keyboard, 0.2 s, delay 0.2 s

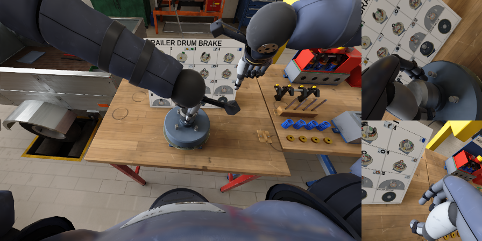R 198 301 358, 0 100 0, 54 0 84, 19, tips 15 24 124, 15 71 126, 6 44 74, -10 40 66, -21 39 60. L 36 383 289, -12 99 -1, -33 -5 -94, 49, tips 13 -10 124, 24 -71 125, 7 -76 126, -10 -43 56, -22 -42 51. Base. Head -7 56. Camera 1393, 0 83 56, 100 0 0

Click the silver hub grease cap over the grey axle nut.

R> x1 L> x15
